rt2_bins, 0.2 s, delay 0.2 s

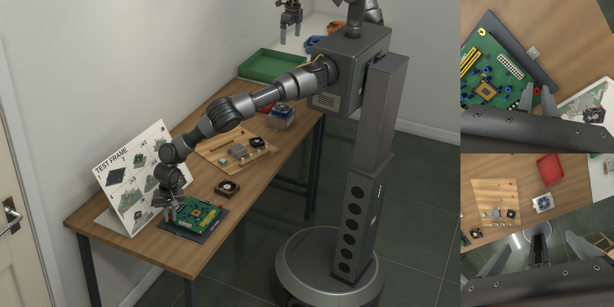R 376 -90 489, 0 0 -100, 0 -100 0, 110. L 356 762 47, 0 0 -100, 72 70 0, 17. Base. Camera -740 1876 1400, 49 -67 -56, -80 -59 1

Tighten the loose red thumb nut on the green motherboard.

0 128 128 128 128 128 128 0 130 122 129 128 128 128 215 128 128 128
